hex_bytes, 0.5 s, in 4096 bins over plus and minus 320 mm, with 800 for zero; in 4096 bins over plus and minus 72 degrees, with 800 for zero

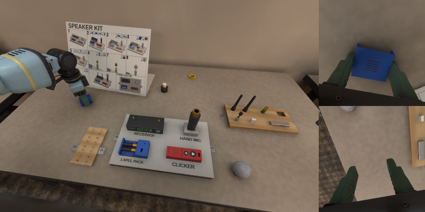R 395 271 159, 0 100 0, 13 0 99, 49. L -356 468 457, 0 100 0, -53 0 85, 55. Base. Camera 483, 0 75 66, 100 0 0

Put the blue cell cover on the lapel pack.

8008008008008008008D97FA7DD799800802810964800800800
